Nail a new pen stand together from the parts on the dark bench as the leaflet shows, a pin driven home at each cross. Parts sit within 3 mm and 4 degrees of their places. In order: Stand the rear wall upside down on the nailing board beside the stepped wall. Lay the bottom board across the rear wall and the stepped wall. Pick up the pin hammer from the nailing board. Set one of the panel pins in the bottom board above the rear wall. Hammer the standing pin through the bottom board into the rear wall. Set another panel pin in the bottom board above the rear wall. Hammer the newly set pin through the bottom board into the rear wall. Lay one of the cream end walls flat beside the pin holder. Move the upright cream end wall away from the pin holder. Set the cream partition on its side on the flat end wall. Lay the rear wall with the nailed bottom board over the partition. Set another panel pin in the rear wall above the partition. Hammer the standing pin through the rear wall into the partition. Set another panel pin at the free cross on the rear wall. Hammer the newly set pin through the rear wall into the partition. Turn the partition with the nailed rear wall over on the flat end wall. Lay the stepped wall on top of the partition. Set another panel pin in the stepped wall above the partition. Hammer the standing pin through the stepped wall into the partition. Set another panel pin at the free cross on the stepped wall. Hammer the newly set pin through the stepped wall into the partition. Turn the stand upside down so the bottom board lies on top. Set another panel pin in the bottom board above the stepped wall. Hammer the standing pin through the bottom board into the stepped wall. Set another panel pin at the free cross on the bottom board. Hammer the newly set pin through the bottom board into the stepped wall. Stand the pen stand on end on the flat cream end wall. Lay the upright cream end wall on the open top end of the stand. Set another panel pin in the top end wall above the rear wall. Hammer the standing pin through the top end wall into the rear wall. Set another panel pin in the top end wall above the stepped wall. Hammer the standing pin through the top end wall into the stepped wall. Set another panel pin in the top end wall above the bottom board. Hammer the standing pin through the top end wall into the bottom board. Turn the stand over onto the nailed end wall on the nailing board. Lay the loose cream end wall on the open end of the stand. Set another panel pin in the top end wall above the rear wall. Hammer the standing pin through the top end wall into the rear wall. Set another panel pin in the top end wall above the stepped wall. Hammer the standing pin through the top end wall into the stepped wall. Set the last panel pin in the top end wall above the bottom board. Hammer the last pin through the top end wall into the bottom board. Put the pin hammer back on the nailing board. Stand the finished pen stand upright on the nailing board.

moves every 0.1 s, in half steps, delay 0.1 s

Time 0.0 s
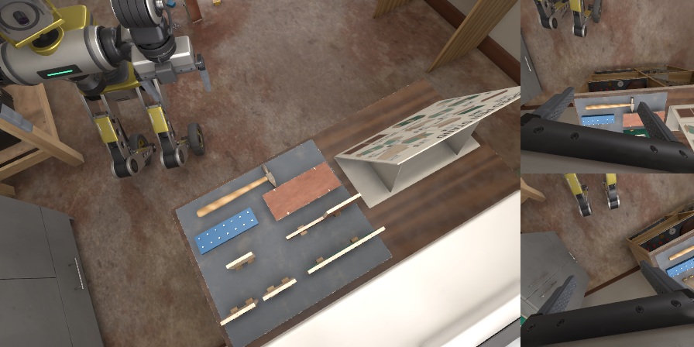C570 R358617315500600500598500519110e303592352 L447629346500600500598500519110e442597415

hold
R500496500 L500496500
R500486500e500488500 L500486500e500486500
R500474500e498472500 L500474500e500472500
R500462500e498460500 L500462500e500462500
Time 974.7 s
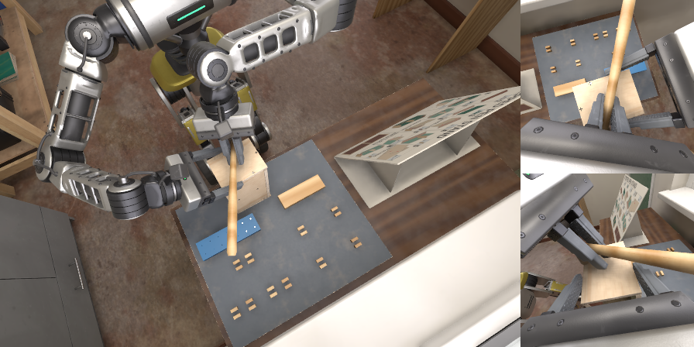C570 R475641304575548546551501414086e373642307 L479638306509590458400509498012e530598373

L503538495
L505546495
L505552493
hold
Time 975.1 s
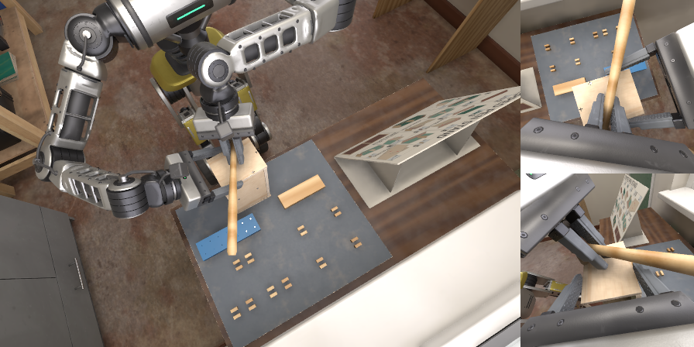C570 R475641305575548545551500414086e373641307 L478638306509591459400509498012e530598373

hold
hold
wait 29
L505538493
L503526493
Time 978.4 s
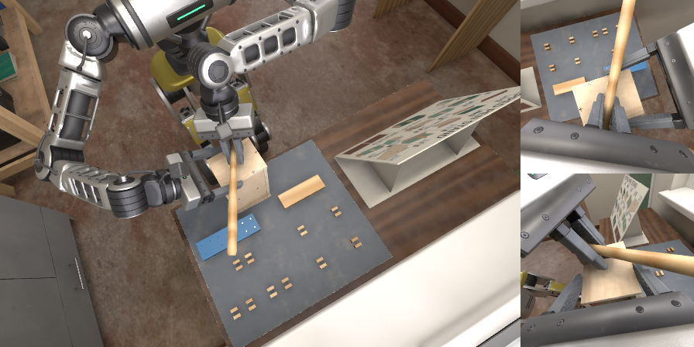C570 R475641305575548545551500414086e373642307 L478638306509591460400509498012e529598373

L503518493
L501512496
L502510498
hold
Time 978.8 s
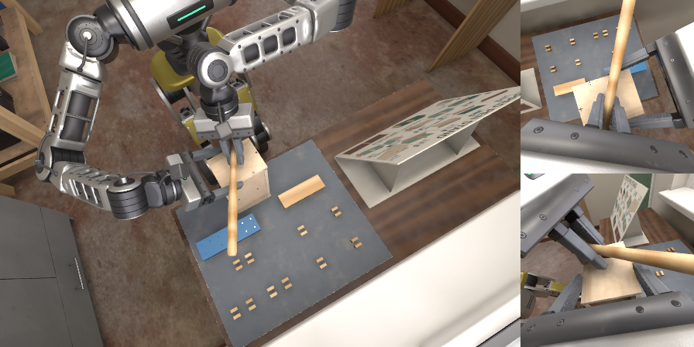C570 R475641304575548546551501414086e373642307 L479638306509591459400509498012e529598373

L500512498
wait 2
R500498500 L500496498
R500496500500500500514 L500480498
R500496500 L500456498
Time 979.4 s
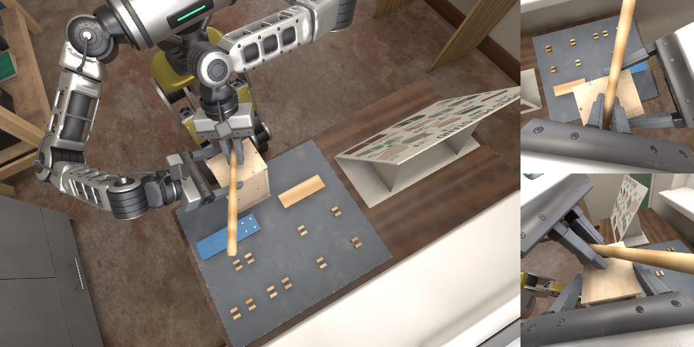C570 R475641304575548546551501414086e373641307 L479637306509590458400509498012e529598373

L500444502
L500450500
L500466500
L500482500
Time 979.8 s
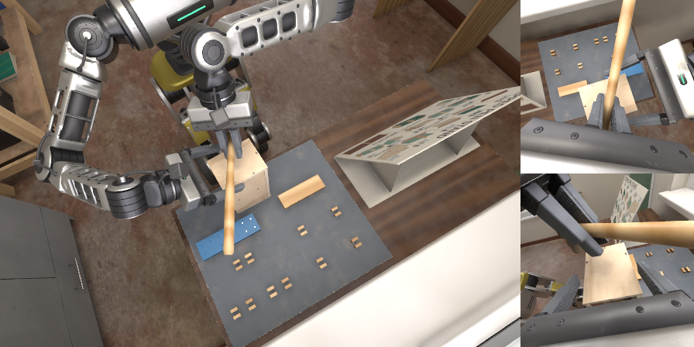C570 R475640304575548546551501414100e373641307 L479628306509590458400509498012e528593374

R496500499 L502492500
R477496488 L513496495
R456490474 L529494490
R438492457500506498500 L544490487
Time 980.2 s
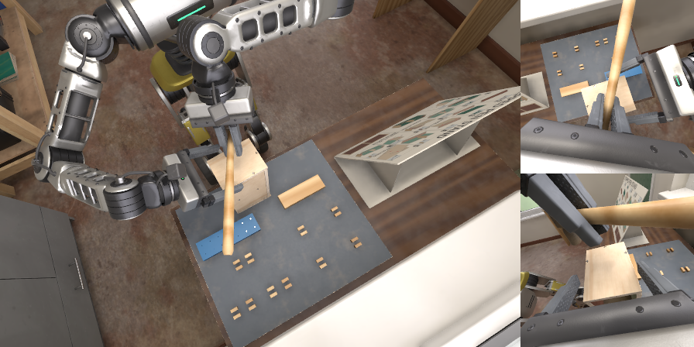C570 R473640303575548545551501414100e372641308 L480625305509590458400509498012e528592374

R435496442500516498460 L552488485
R461500426501536496460 L544490487
R496506419503554493460 L533492489
R514536428502554491460 L517496494
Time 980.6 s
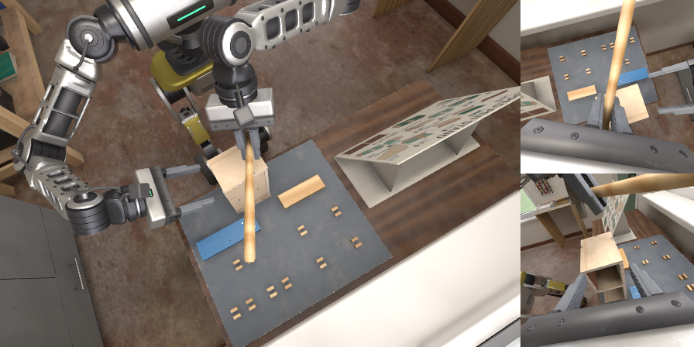C570 R462638291582546535539500408060e361637311 L489623302509590458400509498012e532592377

R515568444503544493460 L506498499
R512596469501526496485
R513610493500510498500
R513618505
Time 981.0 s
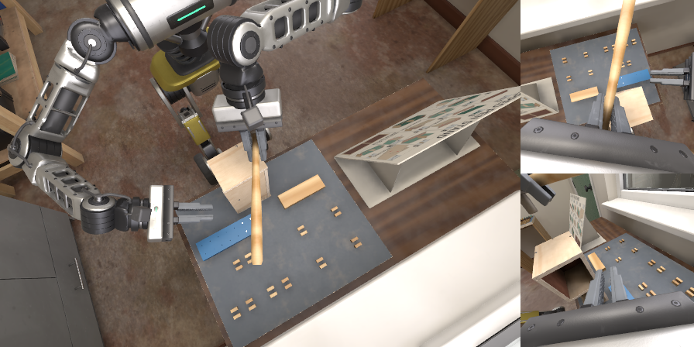C570 R464651279590542509509501400012e357640316 L492622302509590458400509498012e533592377

R512618508
R510616508
R509610506
R507588505
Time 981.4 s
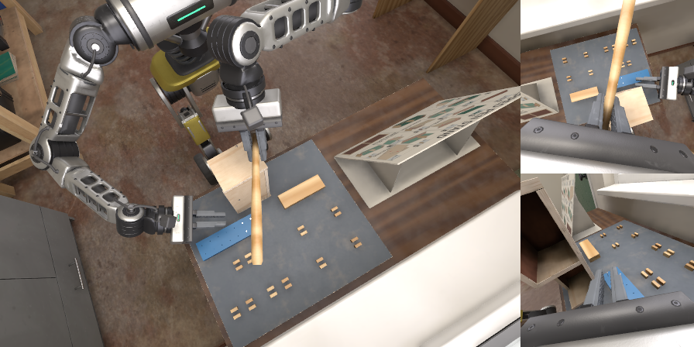C570 R467676281591541508508500400012e360651320 L491622302509590458400509498012e533592377

R505562505
R503530504
hold
R500500498
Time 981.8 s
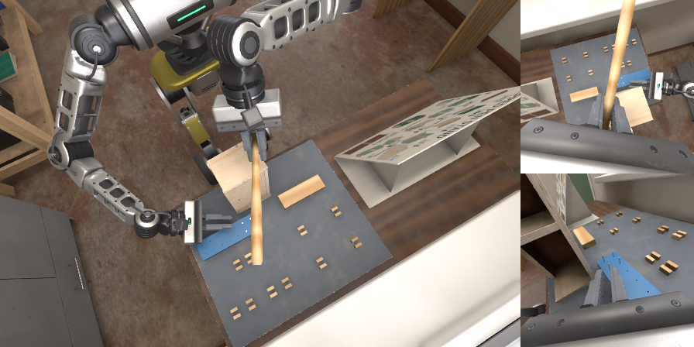C570 R468690282591541508508500400012e363657323 L491622302509590458400509498012e533592377

hold
R504502499
R518506500499502506500
R533510500498502513500
R536512499499500515500
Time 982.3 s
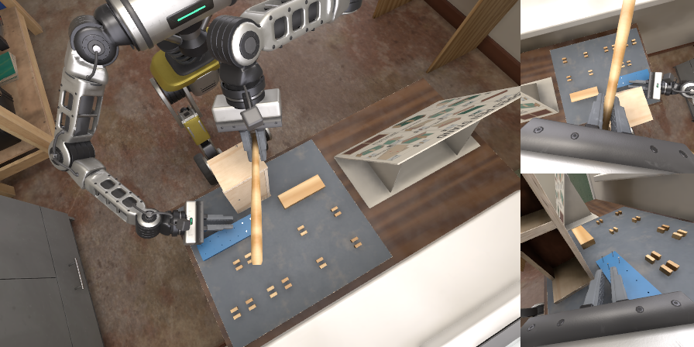C570 R470691281590543507508500400012e364657322 L491622302509590458400509498012e533592377

R530516498499500515500
R518510500
hold
R500500500
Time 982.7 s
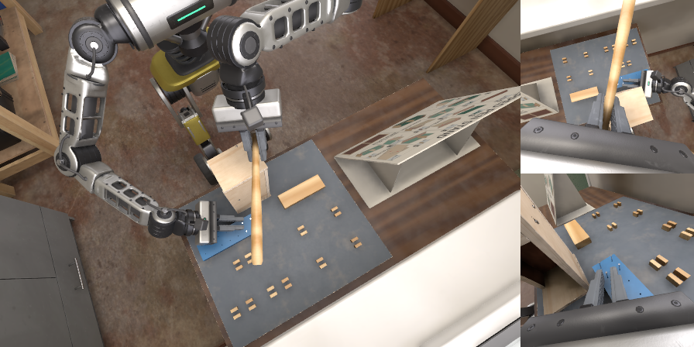C570 R476693281586551507508500400012e370657318 L492622302509590458400509498012e533592377

R500500498500500500497
hold
R500500500500500500497
hold
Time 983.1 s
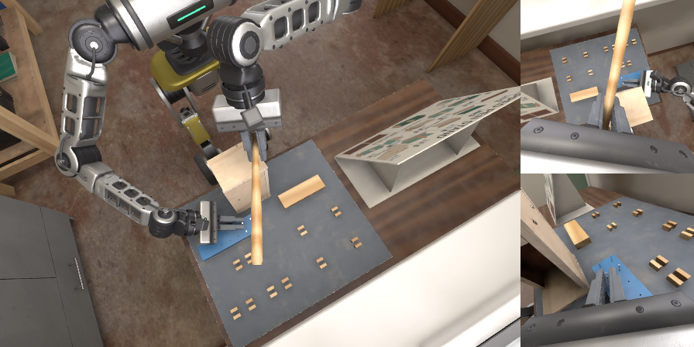C570 R476693281586551507508500400009e370657318 L491622302509590458400509498012e533592377

R498500500500500500497
hold
hold
R500500500500500500506
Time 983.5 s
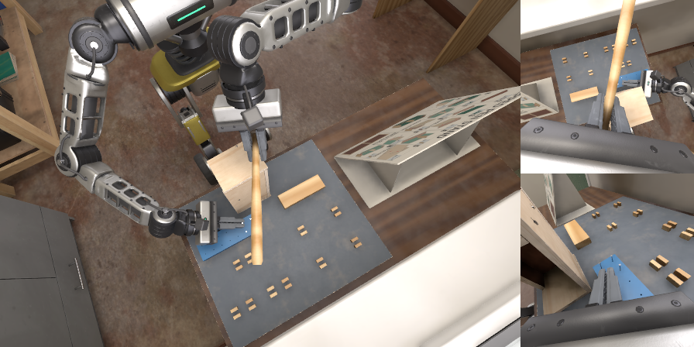C570 R476693281586551507508500400002e370657318 L492622302509590458400509498012e533592377

hold
hold
R500498500
R500492500500500500506
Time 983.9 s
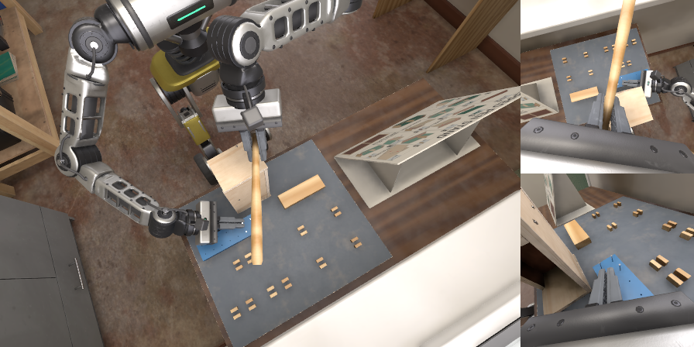C570 R476693281586551507508500400002e370657318 L491622302509590458400509498012e533592377

R500484502
R498482502502500498500
R497486505501500494500
R495492507501500485500
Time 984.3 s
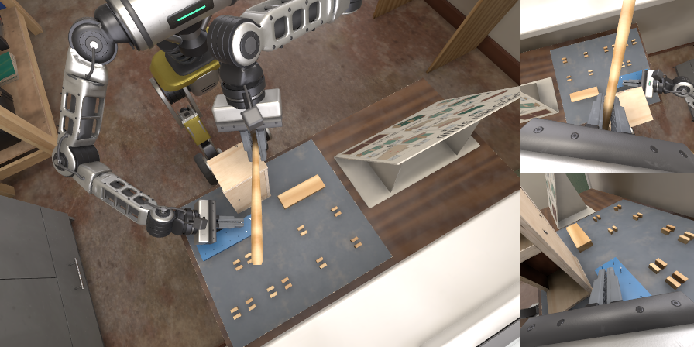C570 R476690281586550507507501400002e369656318 L492622302509590458400509498012e533592377

R493496507501500484500
R495498505502500487500
R498502502
R500520502
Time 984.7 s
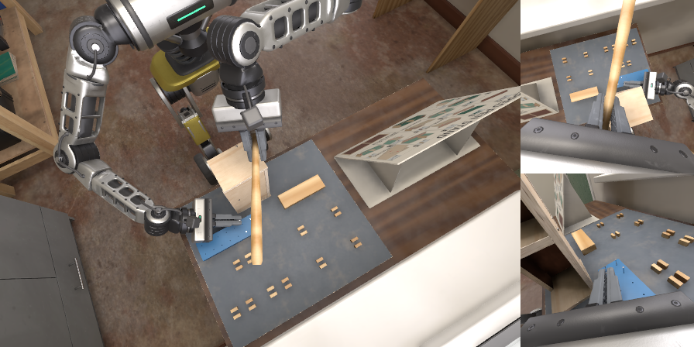C570 R475689283591542507508501400002e367658321 L491622302509590458400509498012e533592377

R500536500
R498532500
R496526503501500504506
hold
